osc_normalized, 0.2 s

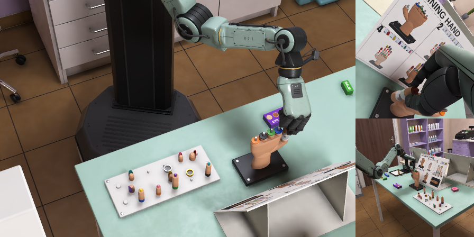R 483 557 174, 7 -16 -98, 91 42 0, 5, tips 20 40 148, 21 74 150, 8 54 76, -14 52 67. Base. Camera 1562 367 1562, -60 -8 -79, -14 99 1

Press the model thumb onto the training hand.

[0.001, 0.001, -0.015, 0.000, 0.000, 0.000, 1.00, 0.000, 0.000, 0.000, 0.000, 0.000, 0.000, 0.000, 0.000, 0.000, 0.000, 0.000, 0.000, 0.000, 0.000, 0.000]
